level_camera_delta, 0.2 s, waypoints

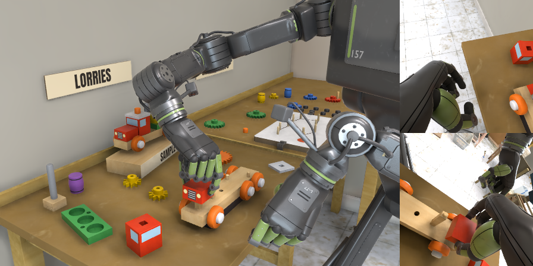R 0 349 667, -3 100 0, 82 2 -57, 26, tips 14 19 124, 15 75 125, 6 45 63, -10 43 56, -22 42 51. L 104 371 558, -31 79 54, 49 -35 80, 15, tips 17 -26 106, 18 -68 107, 7 -43 74, -10 -40 66, -21 -39 59. Base. Camera 1244, 0 34 94, 100 -1 0

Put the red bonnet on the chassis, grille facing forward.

R499504500500502499485t502512498i501489498m500500500r500500500l500500500 L500500500500500500501t500500500i500500500m500500499r500500500l500500500 B500500500
